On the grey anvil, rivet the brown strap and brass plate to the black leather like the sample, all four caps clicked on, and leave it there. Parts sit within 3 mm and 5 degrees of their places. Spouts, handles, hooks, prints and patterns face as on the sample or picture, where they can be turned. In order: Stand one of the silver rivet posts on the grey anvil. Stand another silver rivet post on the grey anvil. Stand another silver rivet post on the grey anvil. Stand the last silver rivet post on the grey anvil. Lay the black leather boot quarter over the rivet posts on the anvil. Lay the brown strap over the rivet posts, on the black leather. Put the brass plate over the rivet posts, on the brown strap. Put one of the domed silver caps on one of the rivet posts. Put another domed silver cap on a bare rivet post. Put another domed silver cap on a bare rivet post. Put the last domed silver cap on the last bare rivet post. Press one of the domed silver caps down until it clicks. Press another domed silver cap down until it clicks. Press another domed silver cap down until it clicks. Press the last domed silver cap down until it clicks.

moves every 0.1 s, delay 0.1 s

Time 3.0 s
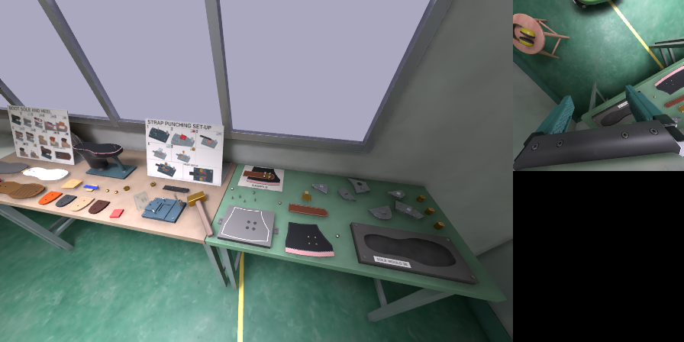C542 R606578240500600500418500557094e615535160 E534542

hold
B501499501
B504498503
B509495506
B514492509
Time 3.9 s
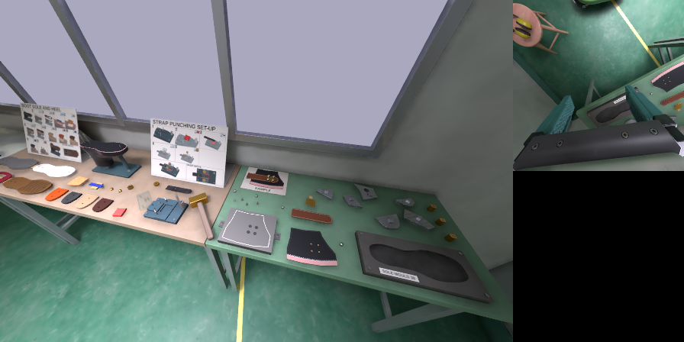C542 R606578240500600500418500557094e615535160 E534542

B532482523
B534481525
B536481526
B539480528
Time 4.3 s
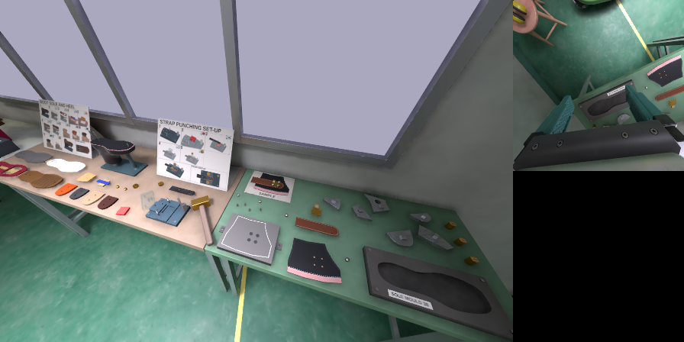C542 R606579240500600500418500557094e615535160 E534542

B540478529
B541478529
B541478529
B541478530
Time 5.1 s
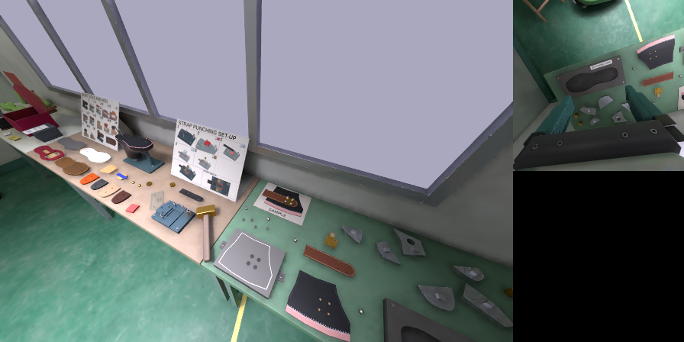C542 R606579240500600500418500557094e614535157 E534542

B534482524
B531484522
B528485520
B524486518
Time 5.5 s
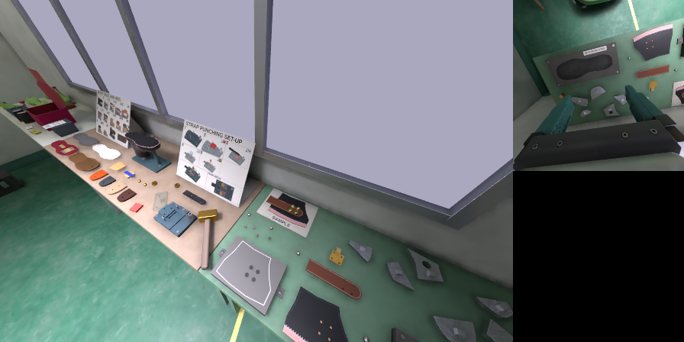C542 R606579240500600500418500557094e614535158 E534542

B520489515
B516491512
B512493508
B508496505
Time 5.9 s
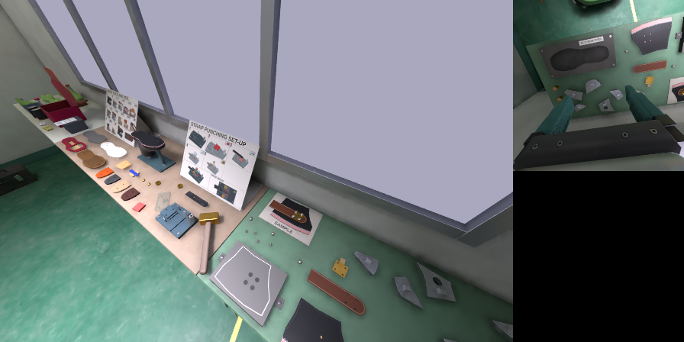C542 R606579240500600500418500557094e615535160 E534542

hold
hold
hold
hold
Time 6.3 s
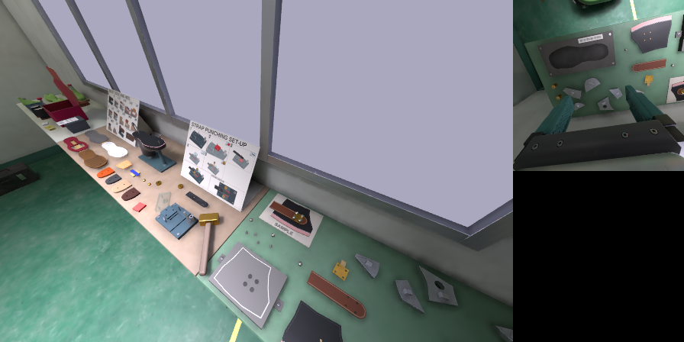C542 R606578240500600500418500557094e615535160 E534542

hold
R500504500e500505500
R500512500e500512500
R500521500e500519500
R500524500e500523500
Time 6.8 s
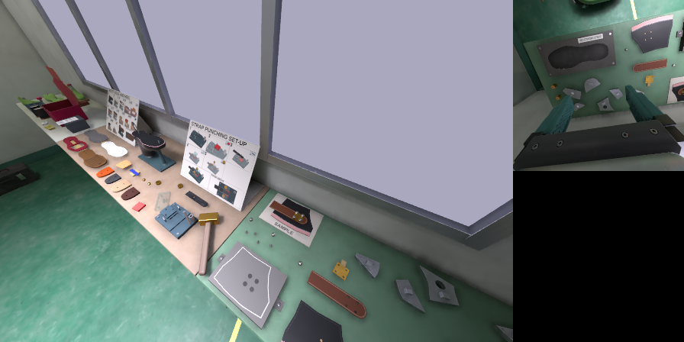C542 R606579240500600500418500557094e615536160 E534542

R500523500e500524500
R500519500e500521500
R499511500e501513500
hold
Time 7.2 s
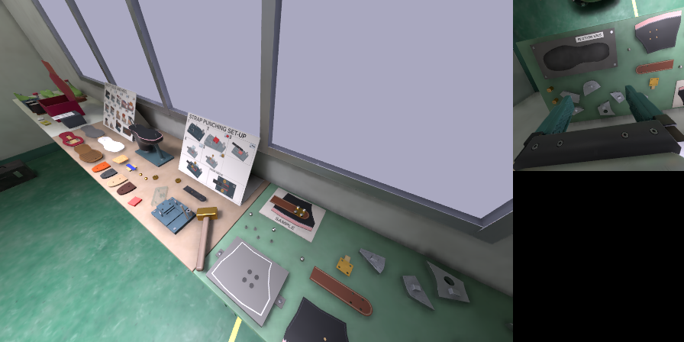C542 R606579240500600500418500557094e615536160 E534542

Re500501500
hold
hold
hold
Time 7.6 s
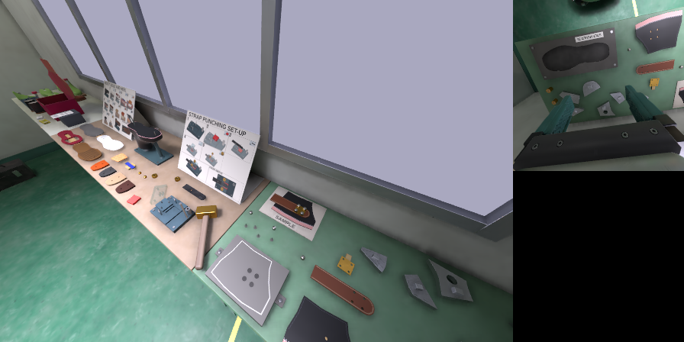C542 R606579240500600500418500557094e615536160 E534542

E497501
E481509
E452522
E417537
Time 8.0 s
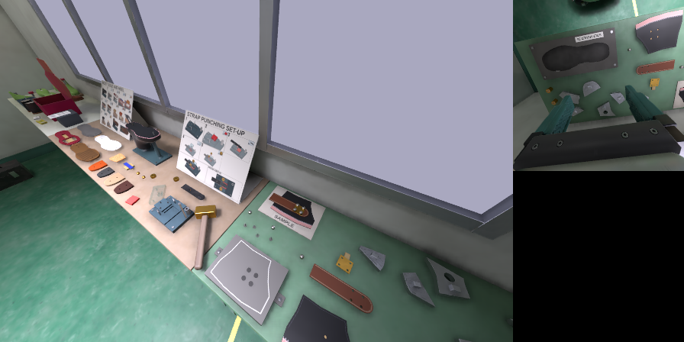C542 R606579243500600500416500555094e617536162 E533542

E387550
E368559
E363562
E373557
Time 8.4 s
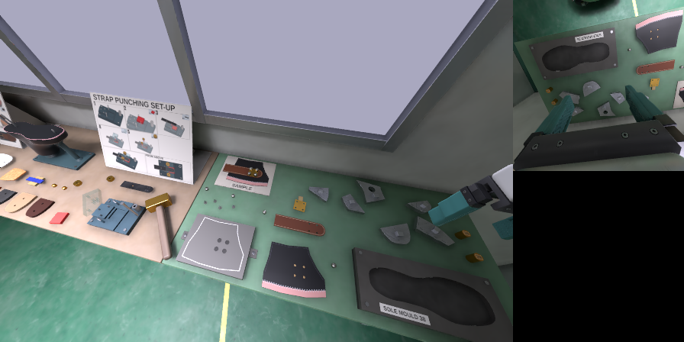C555 R587574295500600500400500508094e635531230 E504555

E396547
E430531
hold
hold
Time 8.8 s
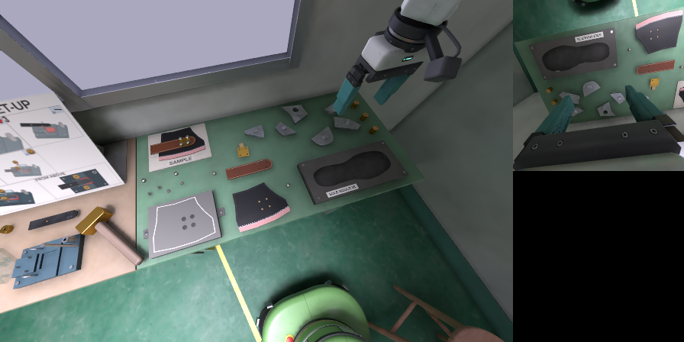C566 R555572327500600500405500468094e625528287 E481566

hold
hold
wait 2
R499499500500501501460
R489497500497503505460e497496503
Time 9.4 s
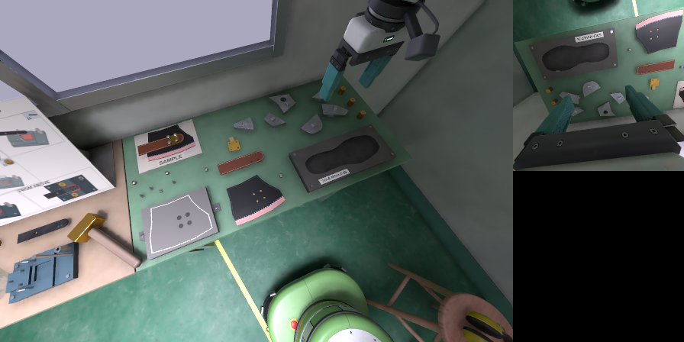C567 R550571331500600500407500463094e622528294 E478567

R477495499494507510460e494495506
R462490499490512517500e490507509
R451486500487515523460e488520510
R446483501485516525460e486528510
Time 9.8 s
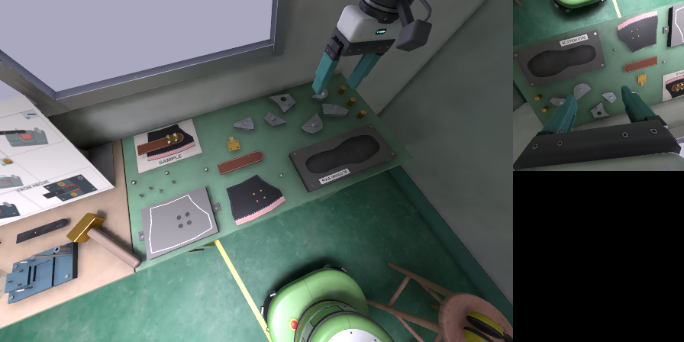C567 R541569330486599493405484473076e620528296 E478567

R446481501485516525460e483532510
R448477502484516525460
R450476503483515525464
R451475504482515525500
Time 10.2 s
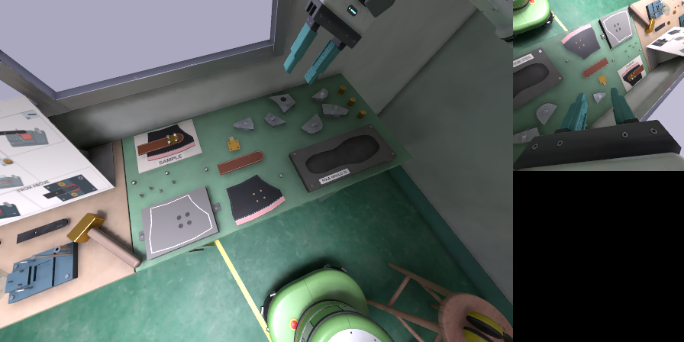C567 R519561331450584480414449501040e613540300 E478567

R452474505482514524500e476540504
R454472506482513524500
R456471507481513524500
R459470508480513525500
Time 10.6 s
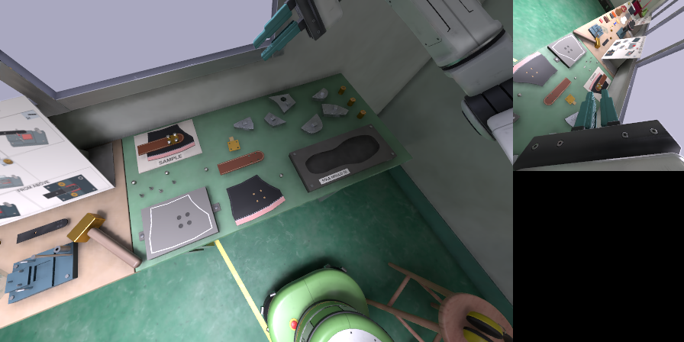C567 R499550333420555474439428533013e603555302 E478567

R460470509480512525500
R462469511480511524500
R464469511479511524500
R466470512479511524500
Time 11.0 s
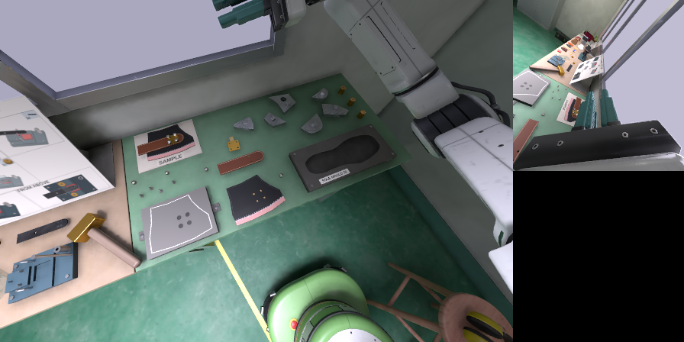C567 R482537337404517479473427563013e592569302 E478567

R468470512479510524500
R470470512479510524500
R472471511479510524500
R475473511478509524500
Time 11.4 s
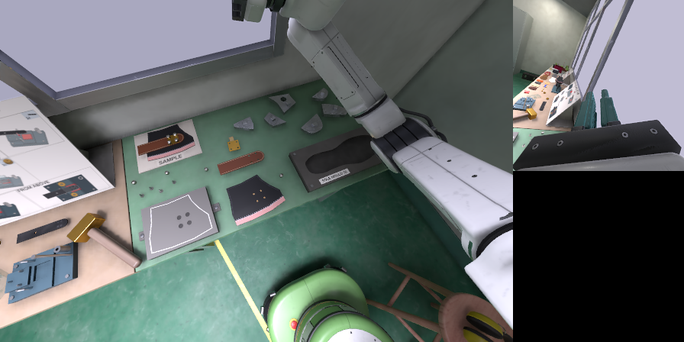C567 R469525343402479494506447584013e577581299 E478567

R478474510478509524500
R481476510477509524500
R485478508477509523500
R489482506477508521500
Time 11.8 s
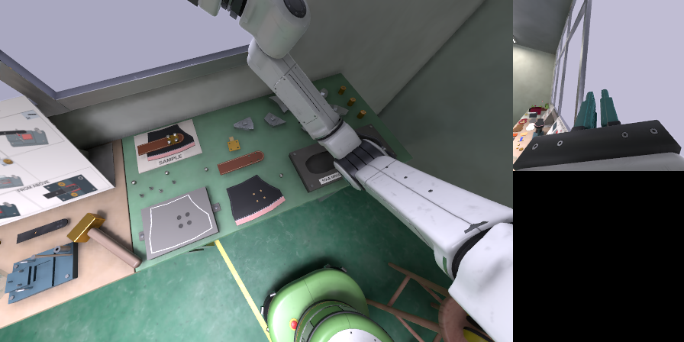C567 R459513348418447520531488594013e554594290 E478567

R493485505478507519500
R496489504479505518500
R500493503480504517500
R503497502481503516500
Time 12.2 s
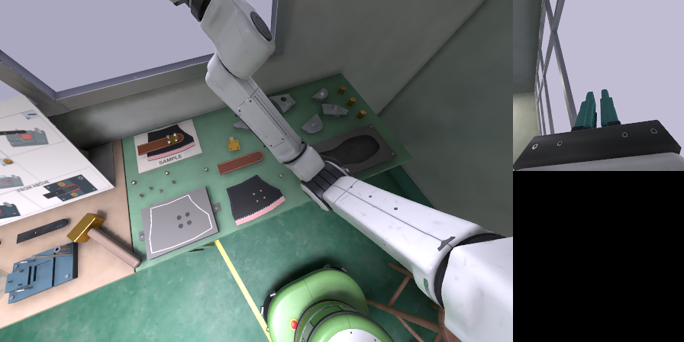C567 R456508350434438542537522590013e540599281 E478567

R507502502482503516500
R509507502482502516500
R510512502481502515500
R511515502480503515500
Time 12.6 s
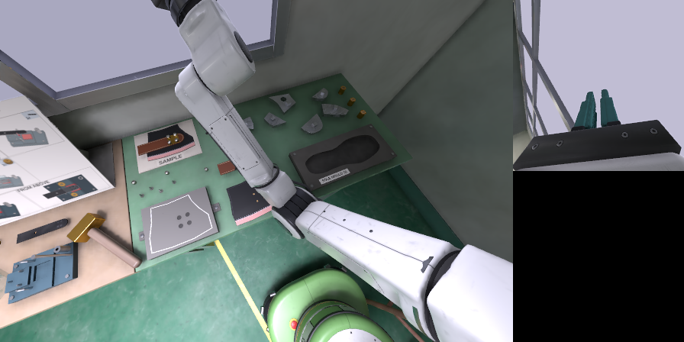C567 R458510352449439561530553579013e522602266 E478567

R511518502479503516500e470499463
R510521502477504517500
R510526502474505517500
R506530500473506518500
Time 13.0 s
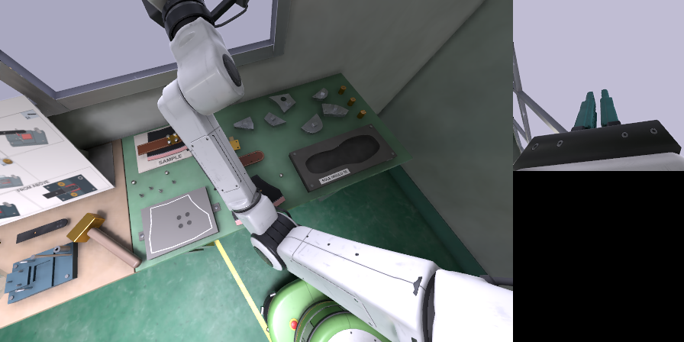C567 R462518353464451579518580557013e510602251 E478567

R505533499473508518500
R503536497472509517500
R502539494472509517500
R501541490473510517500e479486478
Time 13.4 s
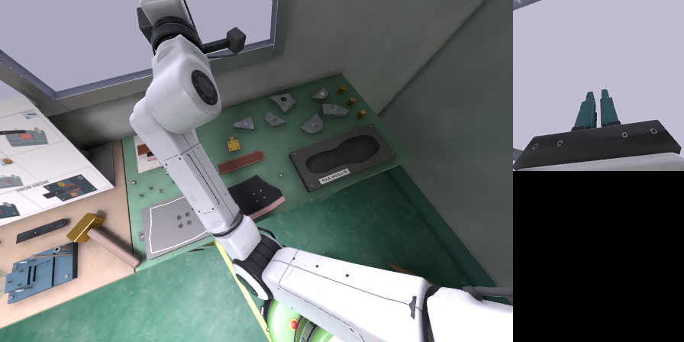C567 R464532353482479596499598521013e502599240 E478567

R500543486473511517500e479485477
R499545483473511517500e480484479
R499547481473511517500e482484481
R498547477473512517500e482483481
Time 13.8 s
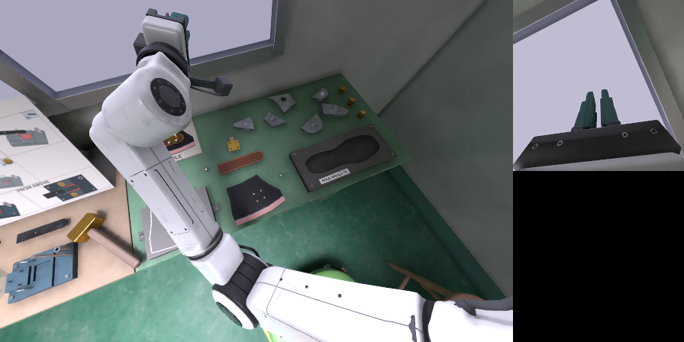C567 R464553347498519598471594481013e492592229 E478567

R497548474473512516500e483483482
R496549472473513516500e484482483
R495549470473513516500e485482484
R493548467474514516500e486482484
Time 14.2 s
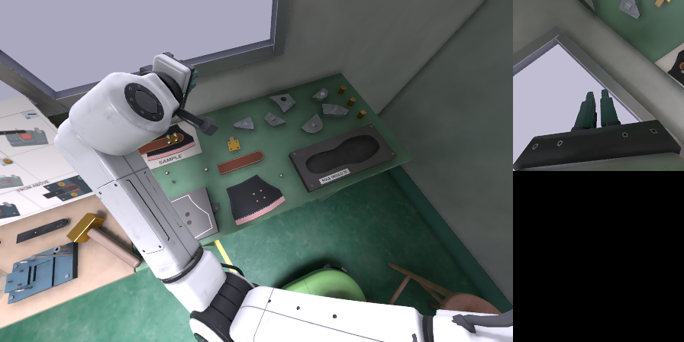C567 R463571337505551586448575459013e487587224 E478567

R493547465474514516500e487482485
R492547463474514515500e488482486
R491546461473514515500
R489545460473515515500
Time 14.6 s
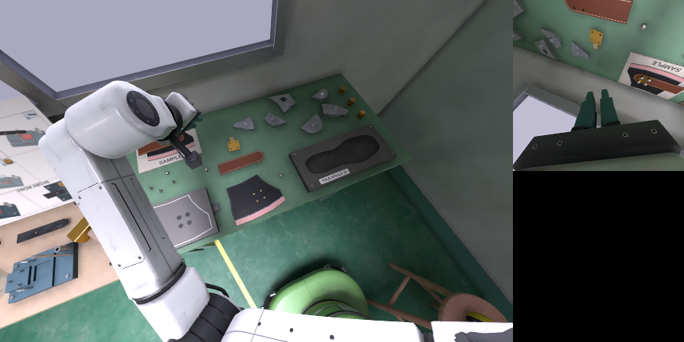C567 R460592323504580560425543450013e482581217 E478567

R488543459474515514500
R490537463478513512500
R492527471483510509500
R495515483489506505500
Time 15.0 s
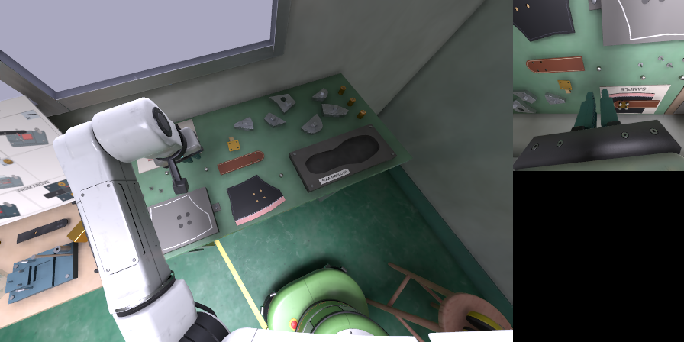C567 R455609306496596529410509458013e479575213 E478567

R498506493
hold
hold
hold
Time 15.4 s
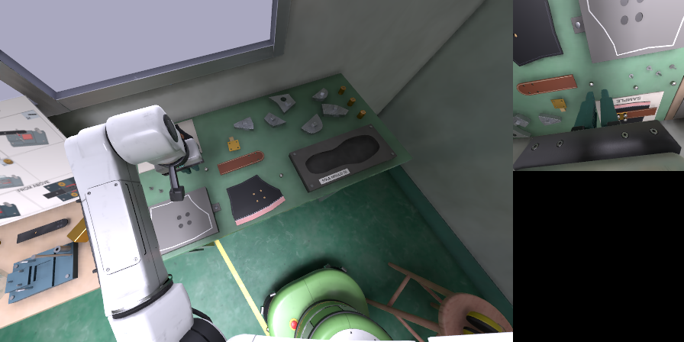C567 R454614302493598520407501462013e478573212 E478567

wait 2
R494501501500500501500
R486504500e496495501
R473507499
R463510499
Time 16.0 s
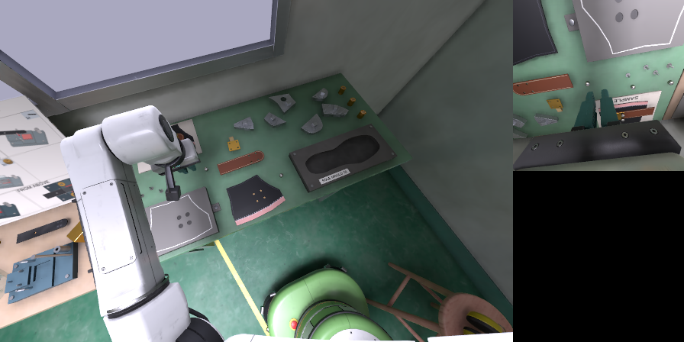C567 R448615302492598519407500462013e477571213 E478567

R458513499
R459515499
R469518499
R481520500
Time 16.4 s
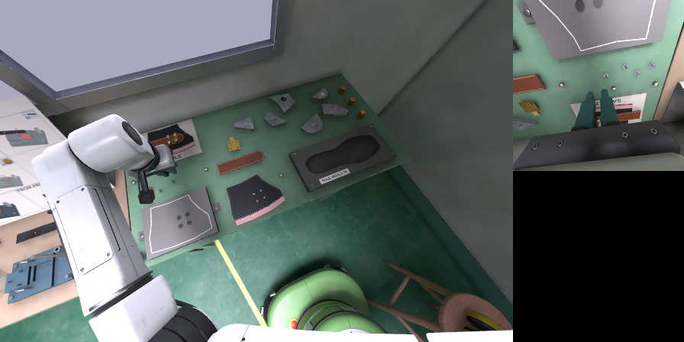C567 R432621301493598519407500462013e475570217 E478567

R491519500
R496515500
R500509500
R501503500500501500500
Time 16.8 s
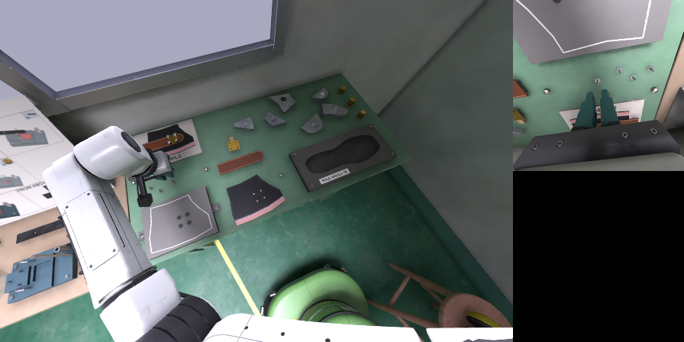C567 R430627301492598519407500462013e476572219 E478567

hold
hold
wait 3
R499505500e499498500
R499510500
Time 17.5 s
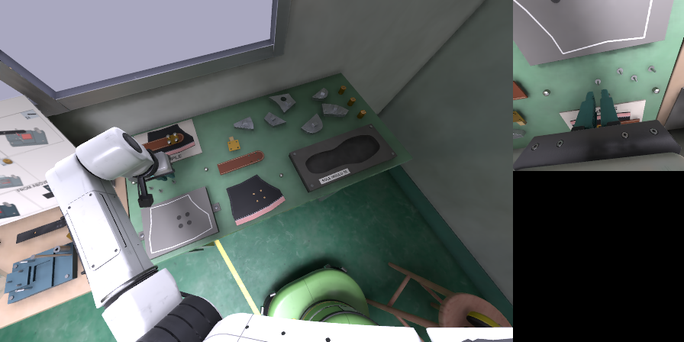C567 R430628301492598520407500463013e476572219 E478567

R499513500
R500515500
R499513500
R500510499
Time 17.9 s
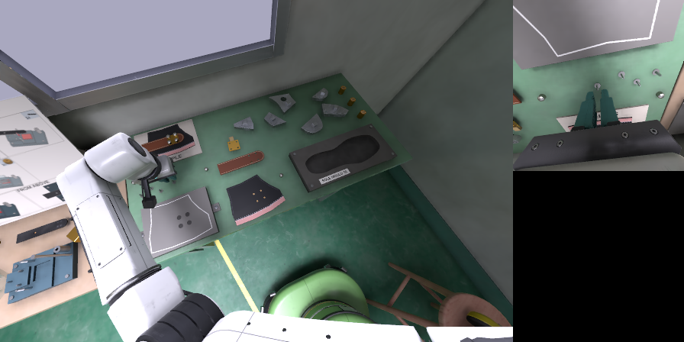C567 R429633302492598519407500463013e477573219 E478567

R500505500
hold
R500500500
hold
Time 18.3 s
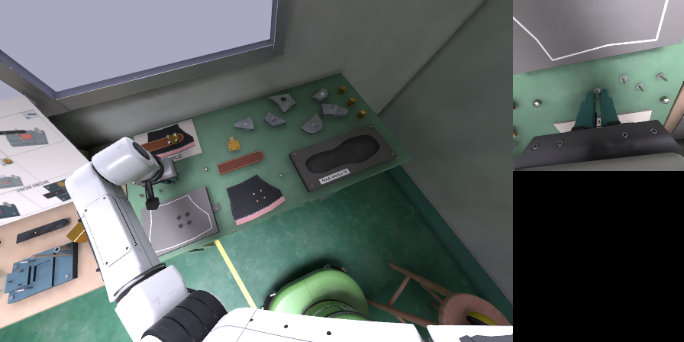C567 R429636301492598519407500463013e478574220 E478567

hold
R500500500500500500487
hold
hold
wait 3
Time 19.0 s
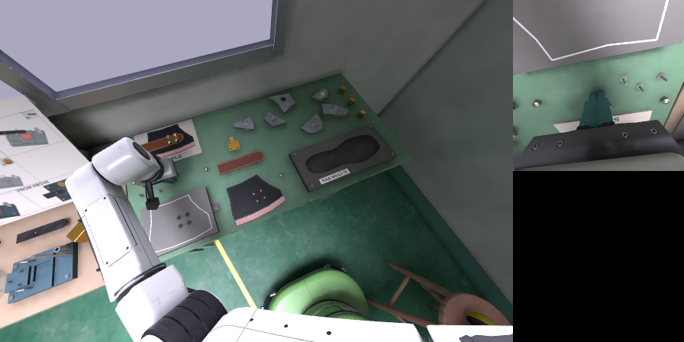C567 R429636302492598520407500463003e478574220 E478567

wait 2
R500493500
R500484499
R501471497
R503464493
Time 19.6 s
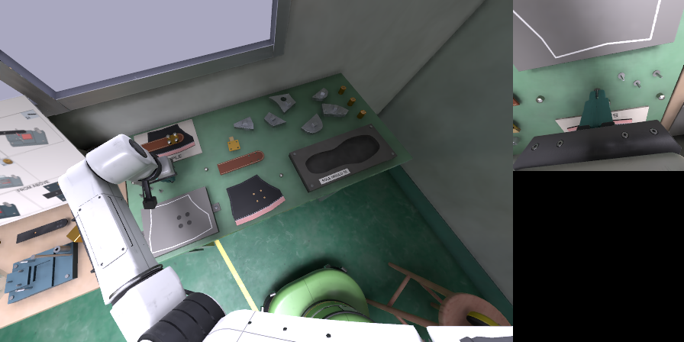C567 R429630301492598519407500463003e477572219 E478567

R508469480e499492476
R514481465e507500464
R518492456e515507457
R520498454e520510457
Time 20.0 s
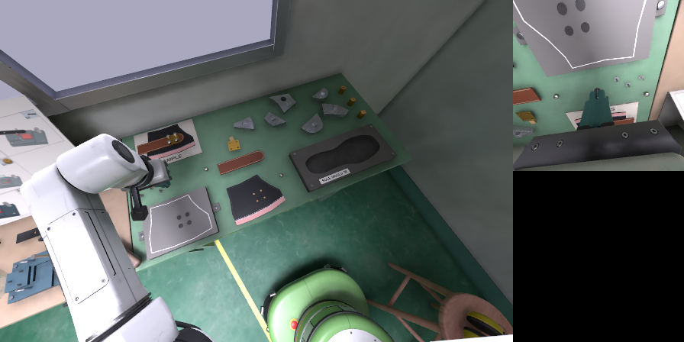C567 R433621291492598520407500463003e477571210 E478567

R520500453e523510458
R519501454e525509461
R516505461e524508468
R512510470
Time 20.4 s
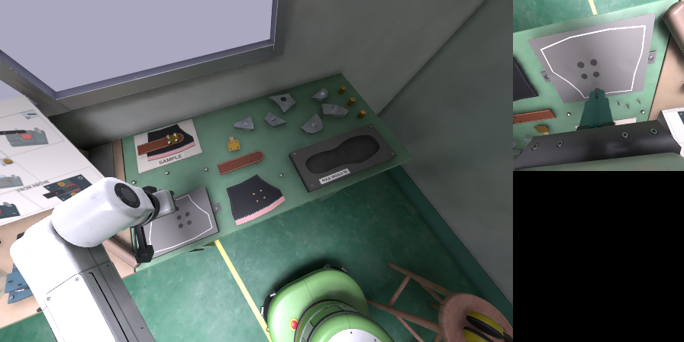C567 R442621270492598520407500463003e489576189 E478567

R507513482
R504513492
R501509499
hold
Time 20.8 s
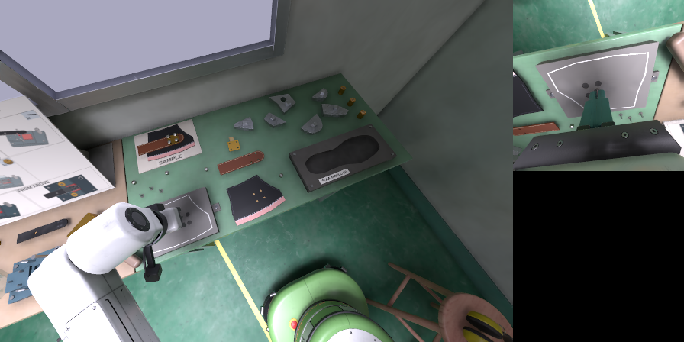C567 R444626266493598520407500463003e494579186 E478567

hold
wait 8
R500505499
R499509499
R499511500
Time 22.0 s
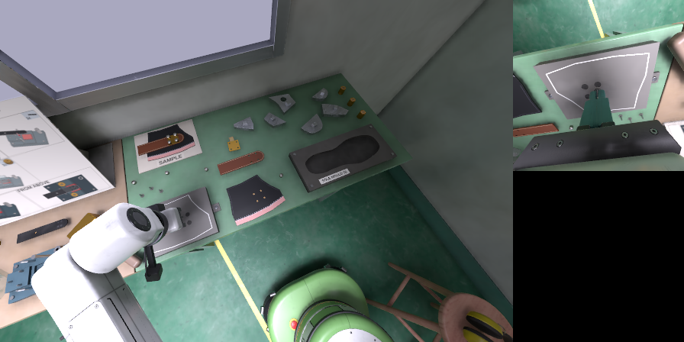C567 R443628266492598520407500463003e494580186 E478567

R500509500
R500506500
R500503500
R500502500
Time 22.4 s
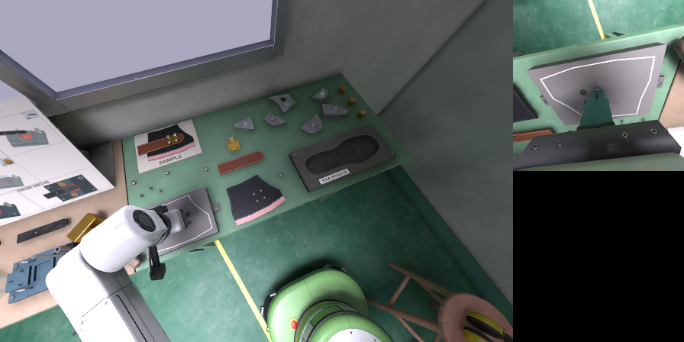C567 R443631265492598519407500463003e495581186 E478567

hold
hold
R500501500500500500511
hold
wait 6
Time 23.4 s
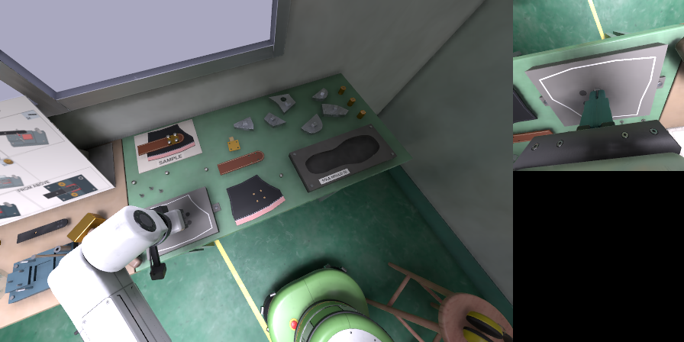C567 R443631266492598520407500463003e495581186 E478567

hold
hold
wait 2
R500491500
R499483502
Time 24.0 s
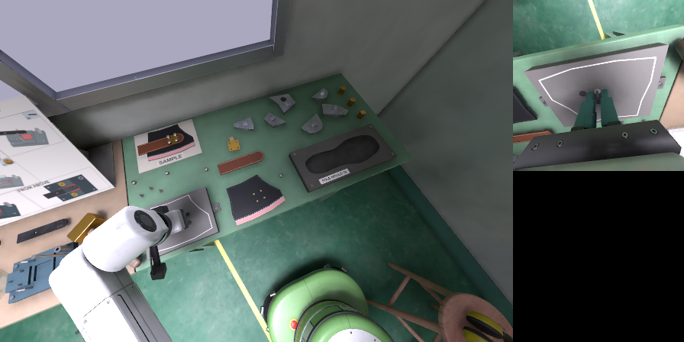C567 R443632266492598520407500463014e495581187 E478567

R492475510500502500500
R483473521500506500500
R473480533500509500500
R468492540500511500500e466479539
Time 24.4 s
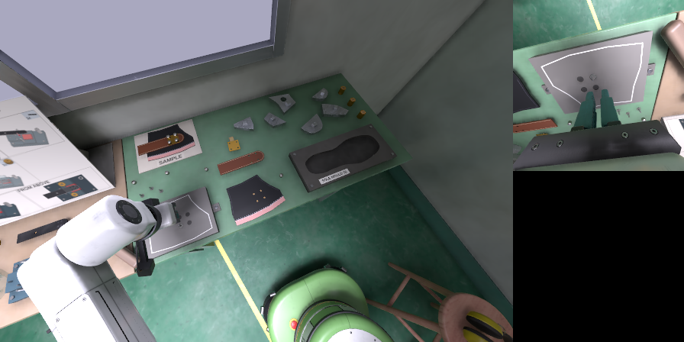C567 R439623270493598520406500466014e489576190 E478567

R466499543500512500500e468479545
R466501542500511501500e474482547
R473508535500509501500e483488541
R481514524500507501500
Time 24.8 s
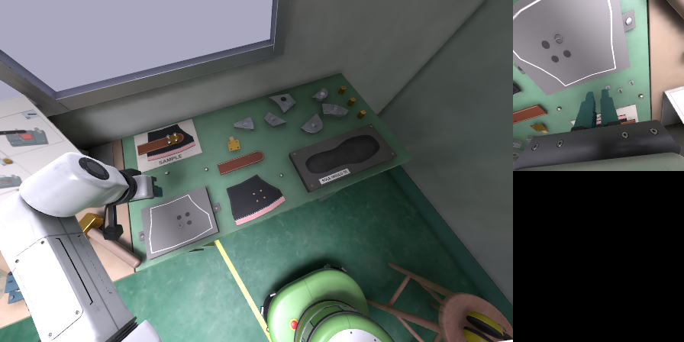C567 R425621289497598520401500484014e474566212 E478567

R489518512
R495517505
R499511501
R500504500
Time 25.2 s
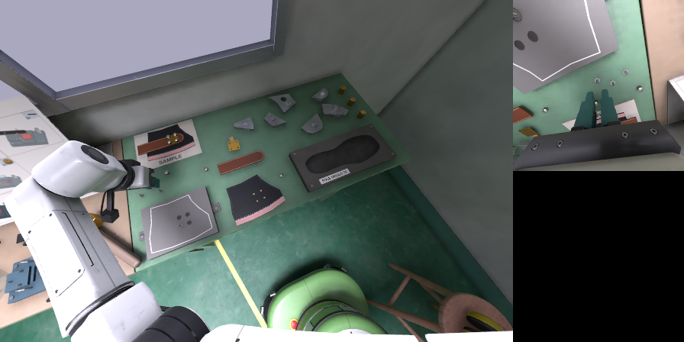C567 R421627294498598520401500488014e474567217 E478567

hold
hold
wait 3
R500504500
R500509499
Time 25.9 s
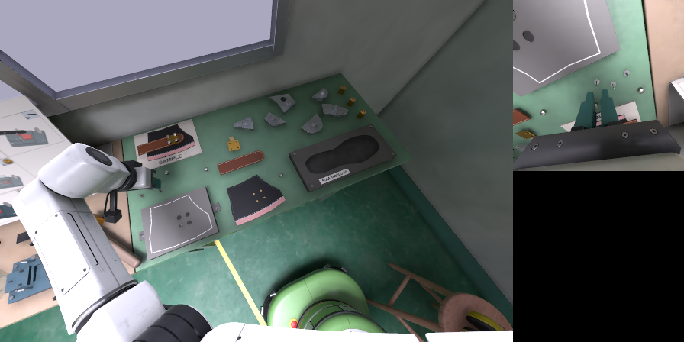C567 R421628294497598520401500488014e474567217 E478567

R500513500
R500514500
R500513500
R500510500
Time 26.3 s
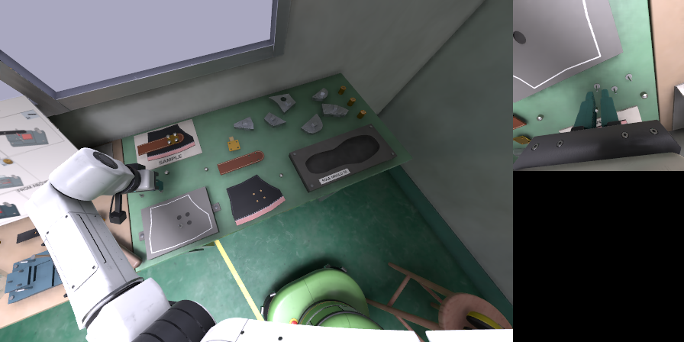C567 R420633294497598520401500488014e475569218 E478567

hold
R500501500
hold
hold
R500500500500500500486
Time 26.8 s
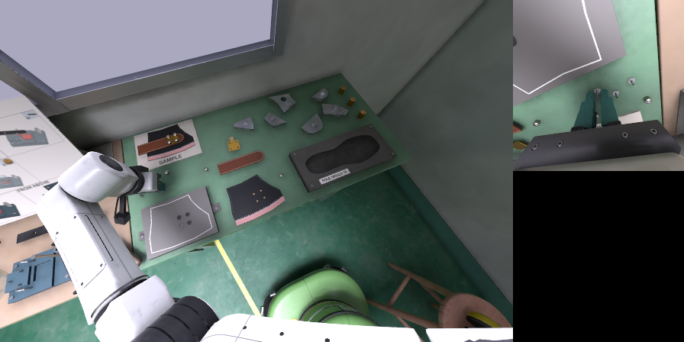C567 R420636294497598520401500488014e476571219 E478567

hold
hold
hold
hold
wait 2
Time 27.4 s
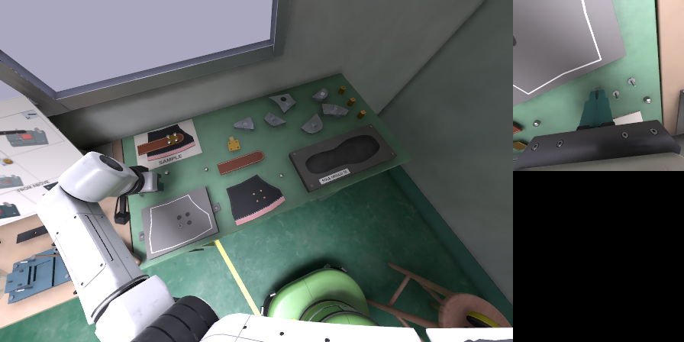C567 R420636294497598520401500488003e476571219 E478567

hold
R501493500
R501484499
R502471498
R506464495e495487486
R517470485e501493473
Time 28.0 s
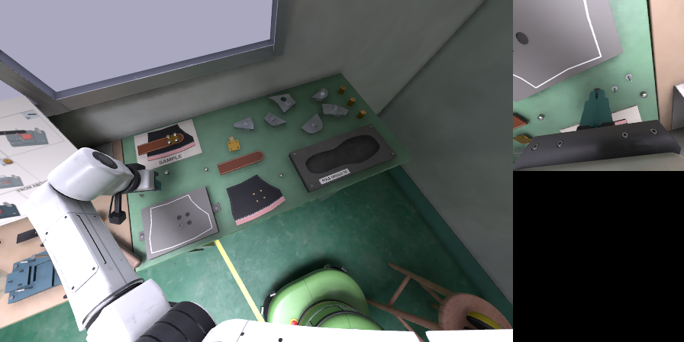C567 R421630293497598520401500488003e475569217 E478567

R529481474
R537492468
R538498467
R539501467
